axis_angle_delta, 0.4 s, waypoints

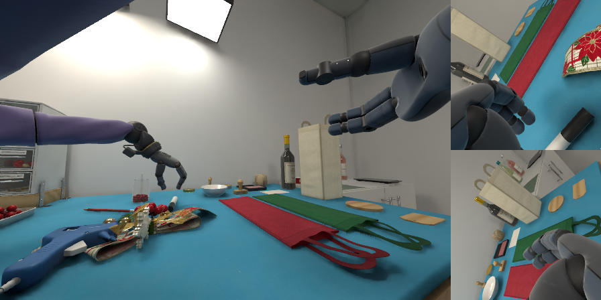R 503 -19 224, 47 88 -7, 79 -45 -40, 83, tips 17 -11 104, 26 92 107, 7 92 107. L 674 391 71, 22 6 -97, -54 84 -7, 32, tips 17 -16 106, 26 -64 107, 7 -64 107. Camera 271 34 145, 92 37 8, 38 -93 0

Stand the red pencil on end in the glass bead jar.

right position: 0.0 0.0 0.0; rotation: 0.76 -0.62 -0.18 0.1
left position: 1.7 0.6 -5.6; rotation: -0.23 0.97 0.04 14.1; gripper: 3.2; thumb: 0.0 0.0 0.0; index: 0.0 0.0 0.0
